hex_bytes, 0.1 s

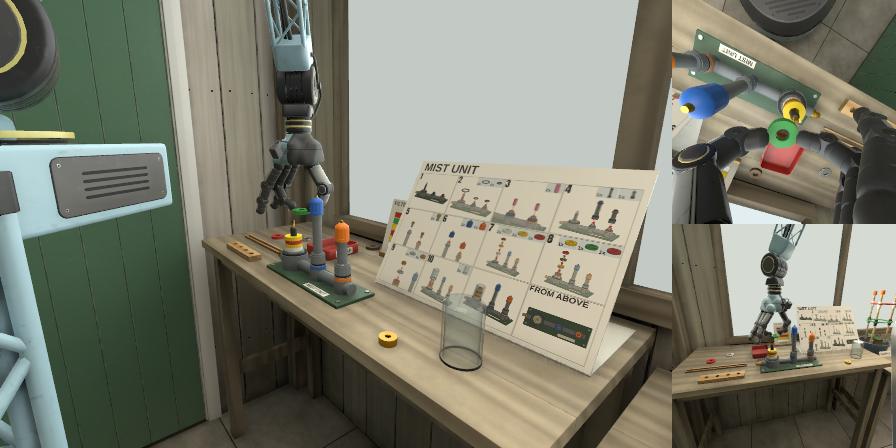R -87 157 842, -1 100 0, -87 -1 50, 32, tips 0 -30 158, 30 98 175, 0 25 161, -30 104 173. Camera 312, 0 23 97, 100 1 0

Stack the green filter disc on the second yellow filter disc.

8118478018008027DEE1E800800800800800800800800800800800800
